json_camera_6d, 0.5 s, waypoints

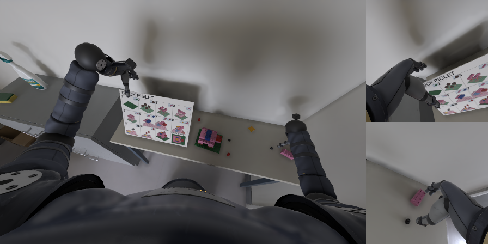R 604 158 697, 0 52 86, 88 40 -24, 76, tips 15 1 124, 24 92 126, 6 92 126, -10 40 66, -21 39 60. L -237 -169 568, 0 52 85, -9 85 -52, 96, tips 15 12 123, 21 -106 124, 4 -106 125, -13 -107 122, -28 -104 102. Base. Camera 1508, 0 -52 -85
{"right": {"position": [0.604, 0.158, 0.697], "rotation": [0.467, -0.755, 0.460, 0.884, 0.401, -0.239], "gripper": 0.076, "thumb": [0.015, 0.001, 0.124], "index": [0.024, 0.092, 0.126], "middle": [0.006, 0.092, 0.126], "ring": [-0.010, 0.040, 0.066], "little": [-0.021, 0.039, 0.060]}, "left": {"position": [-0.237, -0.169, 0.568], "rotation": [0.996, 0.077, -0.047, -0.090, 0.851, -0.518], "gripper": 0.096, "thumb": [0.015, 0.012, 0.123], "index": [0.021, -0.106, 0.124], "middle": [0.004, -0.106, 0.125], "ring": [-0.013, -0.107, 0.122], "little": [-0.028, -0.104, 0.102]}, "base": [0.000, 0.000, 0.000]}

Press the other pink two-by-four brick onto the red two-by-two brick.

{"right": {"position": [0.640, 0.171, 0.706], "rotation": [0.615, -0.672, 0.412, 0.788, 0.523, -0.323], "gripper": 0.076, "thumb": [0.015, 0.001, 0.124], "index": [0.024, 0.093, 0.125], "middle": [0.006, 0.092, 0.126], "ring": [-0.010, 0.041, 0.066], "little": [-0.021, 0.039, 0.059]}, "left": {"position": [-0.237, -0.169, 0.569], "rotation": [0.996, 0.077, -0.047, -0.090, 0.850, -0.519], "gripper": 0.096, "thumb": [0.015, 0.012, 0.123], "index": [0.021, -0.106, 0.124], "middle": [0.004, -0.106, 0.125], "ring": [-0.013, -0.107, 0.122], "little": [-0.028, -0.104, 0.102]}, "base": [0.000, 0.000, 0.000]}
